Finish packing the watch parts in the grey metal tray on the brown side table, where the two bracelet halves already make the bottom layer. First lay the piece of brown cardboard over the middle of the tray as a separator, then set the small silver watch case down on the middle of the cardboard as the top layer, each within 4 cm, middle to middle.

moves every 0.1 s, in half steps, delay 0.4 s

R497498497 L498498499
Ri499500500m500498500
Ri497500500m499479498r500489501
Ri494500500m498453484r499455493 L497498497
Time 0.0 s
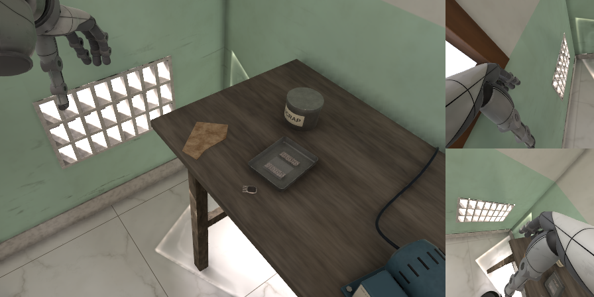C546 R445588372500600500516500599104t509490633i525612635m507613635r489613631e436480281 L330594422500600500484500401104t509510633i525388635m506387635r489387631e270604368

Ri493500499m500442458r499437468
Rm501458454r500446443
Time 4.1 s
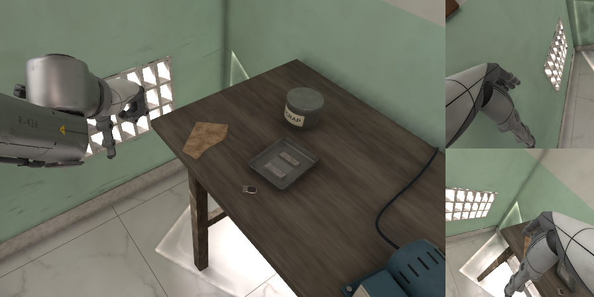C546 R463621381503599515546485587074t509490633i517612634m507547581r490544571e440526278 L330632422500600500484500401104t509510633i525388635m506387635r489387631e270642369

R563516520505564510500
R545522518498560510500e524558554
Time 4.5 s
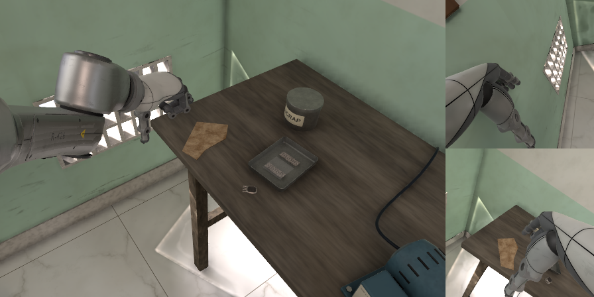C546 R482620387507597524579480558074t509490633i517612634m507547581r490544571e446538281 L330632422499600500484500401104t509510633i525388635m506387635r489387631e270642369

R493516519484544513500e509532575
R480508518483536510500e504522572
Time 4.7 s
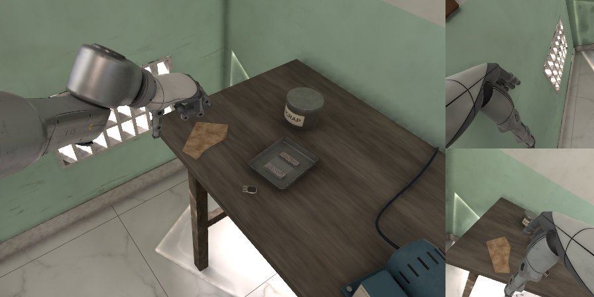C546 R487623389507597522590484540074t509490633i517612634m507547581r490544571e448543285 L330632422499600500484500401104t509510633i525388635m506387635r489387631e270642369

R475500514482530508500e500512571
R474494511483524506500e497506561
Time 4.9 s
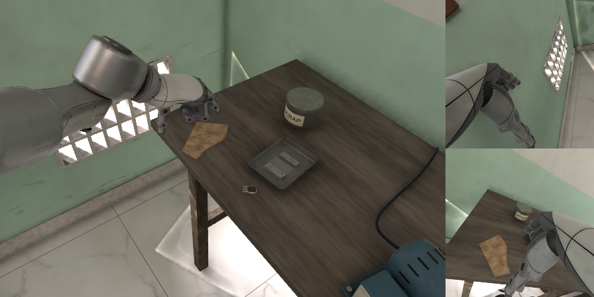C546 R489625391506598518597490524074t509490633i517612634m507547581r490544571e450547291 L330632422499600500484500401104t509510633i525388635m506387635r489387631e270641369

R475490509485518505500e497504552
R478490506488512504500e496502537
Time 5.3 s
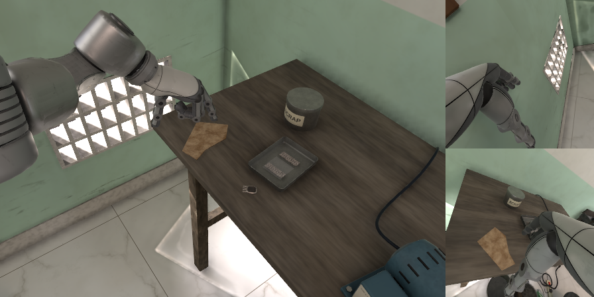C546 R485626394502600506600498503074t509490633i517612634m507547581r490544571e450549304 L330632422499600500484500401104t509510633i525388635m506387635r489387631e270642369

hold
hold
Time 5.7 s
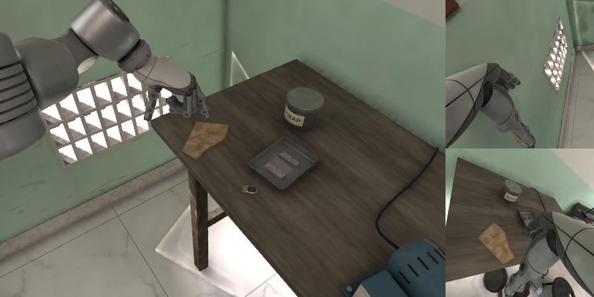C546 R482625395500600500600500496074t509490633i517612634m507547581r490544571e449549308 L330632422499600500484500401104t509510633i525388635m506387635r489387631e270642369

R495496496
R495494496
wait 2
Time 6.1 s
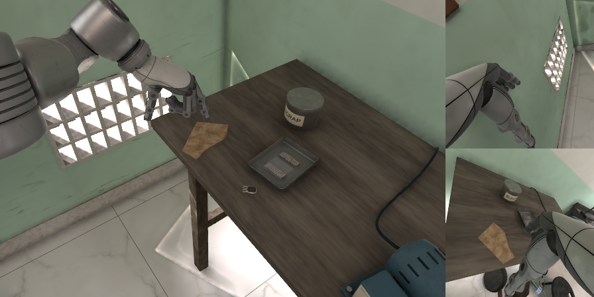C546 R482626395500600500600500496074t509490633i517612634m507547581r490544571e449549308 L330632422499600500484500401104t509510633i525388635m506387635r489387631e270642368

hold
hold
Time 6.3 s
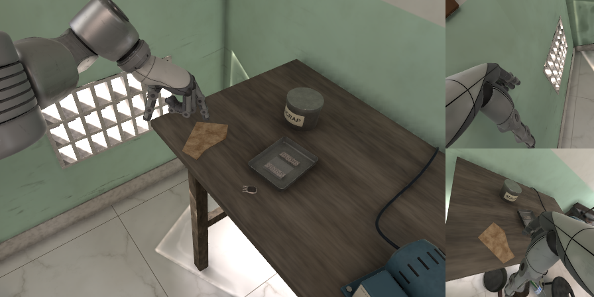C546 R482625394500600500600500496074t509490633i517612634m507547581r490544571e449549308 L330632422499600500484500401104t509510633i525388635m506387635r489387631e270642368

hold
hold
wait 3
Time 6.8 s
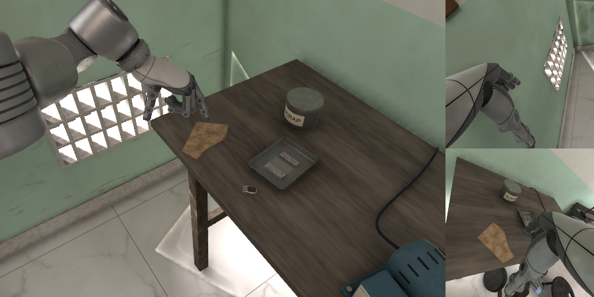C546 R482625394500600500600500496074t509490633i517612634m507547581r490544571e449549308 L330632422499600500484500401104t509510633i525388635m506387635r489387631e270642368

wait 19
R511512504500512500500t500503500i499497501
R523528511500524500500t501506501i500490502
R530538516500532500500t502509500i500487501
R530536516500536500500t502510500i500487500
R530534516500538500500t502510500i500494499
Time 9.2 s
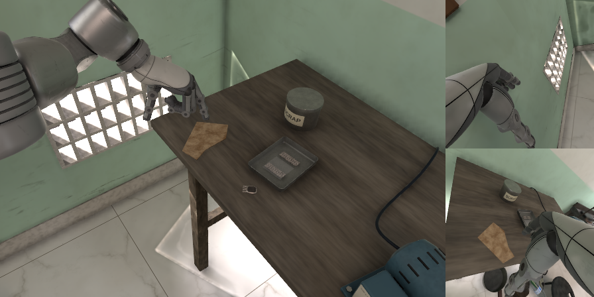C546 R483626394500600500600500494073t509491633i517612634m507547581r490544571e449550309 L330632422500600500484500401104t509510633i525388635m506387635r489387631e270642369

R528534515499538497500t501505500i500497500
R528536515499536497500t501505500i500498500
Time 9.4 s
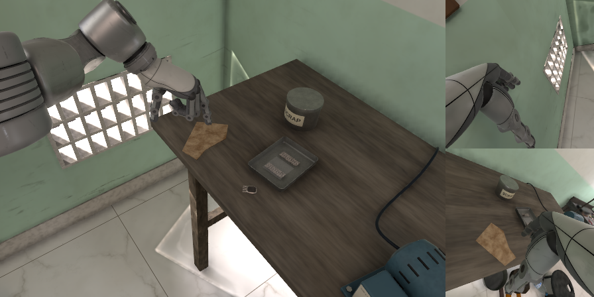C546 R486630396500600500599500483063t510496634i517603636m507547581r490544571e449553315 L330632422499600500484500401104t509510633i525388635m506387635r489387631e270642368

R527534513501530498500t500508501i500489500m500500499r500500499
R517520507501518498500t500501500i500498499r499500500
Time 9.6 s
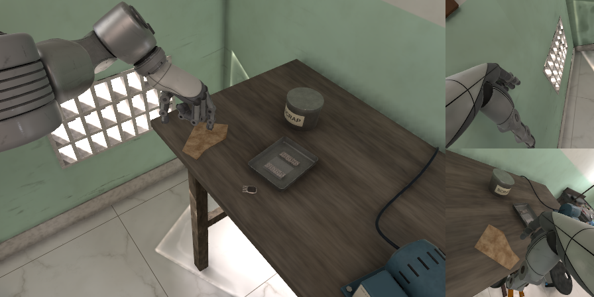C546 R489634398499600500595501470053t511503634i516596635m507547581r490544571e448556321 L330632422499600500484500401104t509510633i525388635m506387635r489387631e270642369

R504506501t500500499i500501500
R498496499
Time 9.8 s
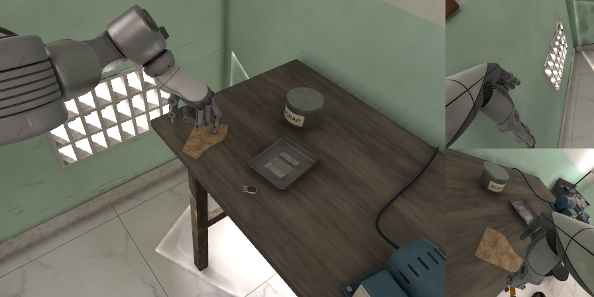C546 R493638400499600500591500458050t511505634i516596635m507547581r490544571e446560327 L330632422499600500484500401104t509510633i525388635m506387635r489387631e270642368

Rm500500501
R498498499
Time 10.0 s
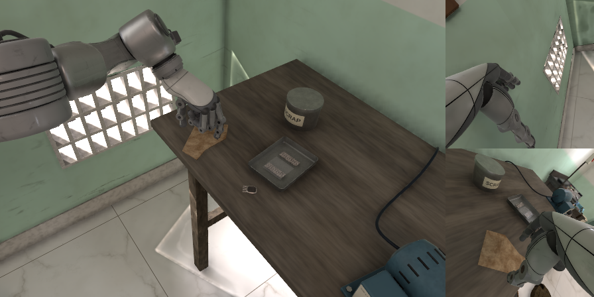C546 R495641401499600500587501451043t512510634i516589635m507547580r490544571e445563331 L330632422499600500484500401104t509510633i525388635m506387635r489387631e270642368

R496512499
R496526499
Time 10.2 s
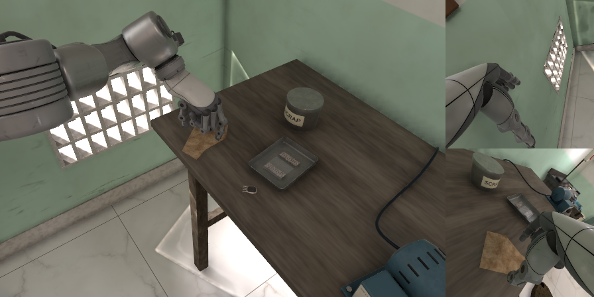C546 R495641401500600500587500450047t512508633i516594635m507547580r489544571e445564332 L330632422499600500484500401104t509510633i525388635m506387635r489387631e270642368

R496532499e495518513
R496528499e495514513
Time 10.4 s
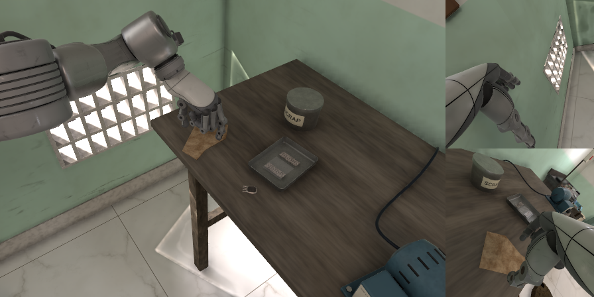C546 R495641401500600500587500450047t512508633i516594635m507547580r489544571e445564332 L330632422499600500484500401104t509510633i525388635m506387635r489387631e270642368

R497522497e497512512
R499516497
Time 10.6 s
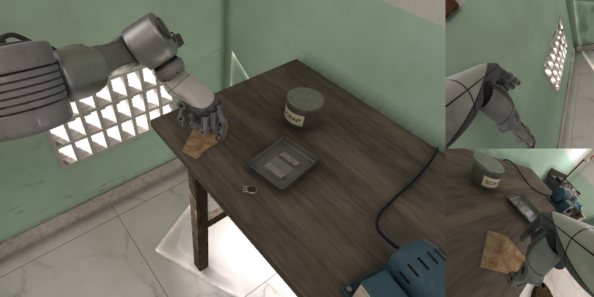C546 R495644401500600500587500450047t512508633i516594635m507547581r489544571e445565332 L330632422499600500484500401104t509510633i525388635m506387635r489387631e270642368

hold
R499514497
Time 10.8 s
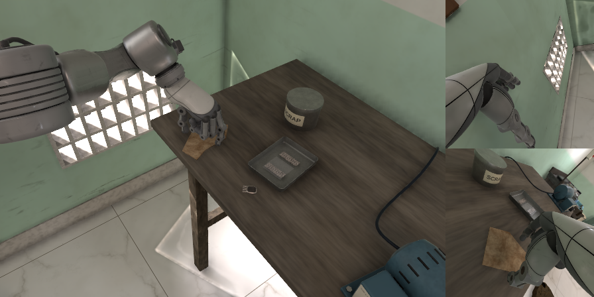C546 R495647401500600500587500451047t512508633i516594635m507547581r489544571e444566333 L330632422499600500484500401104t509510633i525388635m506387635r489387631e270641368

Rt500500501
hold
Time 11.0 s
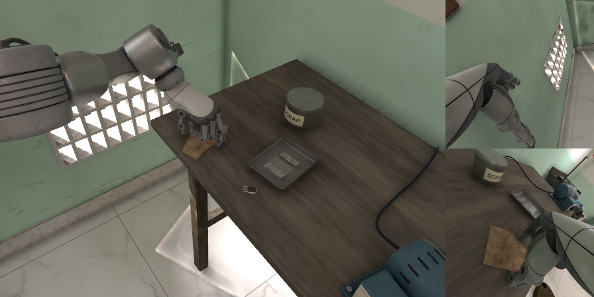C546 R495648401501600500587499451047t512508633i516594635m507547581r489544571e444566334 L330632422500600500484500401104t509510633i525388635m506387635r489387631e270642368

Rt501503499i500499498
Rt501505495i500496495
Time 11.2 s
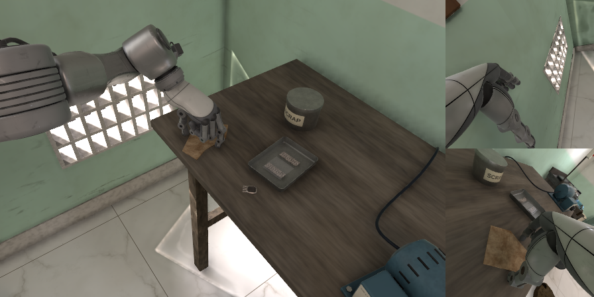C546 R495648401501600500587499451047t512507633i516594635m507547581r489544571e444567334 L330632422500600500484500401104t509510633i525388635m506387635r489387631e270641368

Ri500495495
Rt501507495i500494495
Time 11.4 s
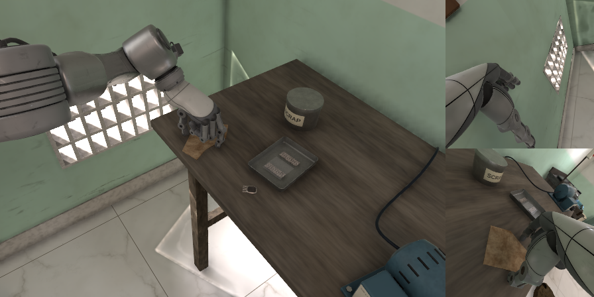C546 R495648401501600500587499451047t512507633i516593635m507547581r489544571e444567334 L330632422500600500484500401104t509510633i525388635m506387635r489387631e270641368

Rt501507495i500493495
Rt501506495i500494495
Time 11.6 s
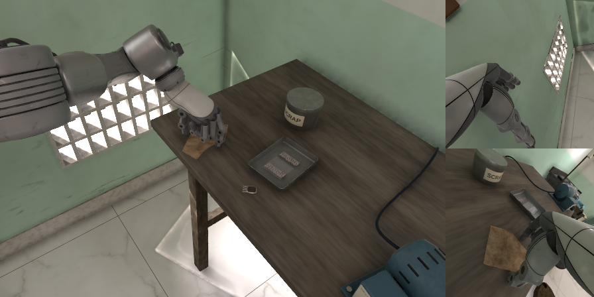C546 R495648401500600501587500451046t512508632i516593633m507547581r489544571e444567334 L330632422500600500484500401104t509510633i525388635m506387635r489387631e270641368

Rt501505496i500494496
Rt500502502i501495501m500500499
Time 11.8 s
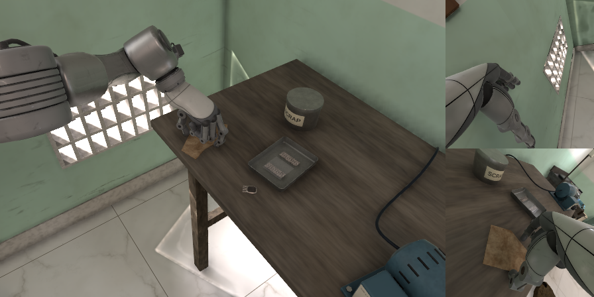C546 R495649401500600500587500451041t513512628i516590629m507547581r489544571e444567334 L330632422499600500484500401104t509510633i525388635m506387635r489387631e270642369

Rt500504502i502491501m500500497r500500497
Rt500505502m500500496
